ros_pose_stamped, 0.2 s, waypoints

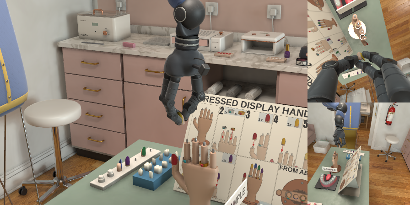R 806 6 274, -9 -3 -100, -55 -83 7, 0, tips 0 -11 175, 15 18 178, -15 0 174. Camera 1250 -1059 715, -42 85 -33, 90 43 -3
pose: {position: {x: 0.8063, y: 0.0058, z: 0.2745}, orientation: {x: 0.957, y: -0.288, z: -0.037, w: 0.026}}
gripper: {position: 0.0000}
thumb: {thumb_x: 0.0000, thumb_y: -0.0113, thumb_z: 0.1753}
index: {index_x: 0.0152, index_y: 0.0176, index_z: 0.1781}
middle: {middle_x: -0.0152, middle_y: 0.0001, middle_z: 0.1740}

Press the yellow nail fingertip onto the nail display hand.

pose: {position: {x: 0.8305, y: -0.0198, z: 0.2796}, orientation: {x: 0.946, y: -0.303, z: -0.092, w: 0.072}}
thumb: {thumb_x: 0.0000, thumb_y: 0.0049, thumb_z: 0.1673}
index: {index_x: 0.0152, index_y: -0.0023, index_z: 0.1702}
middle: {middle_x: -0.0152, middle_y: -0.0051, middle_z: 0.1715}
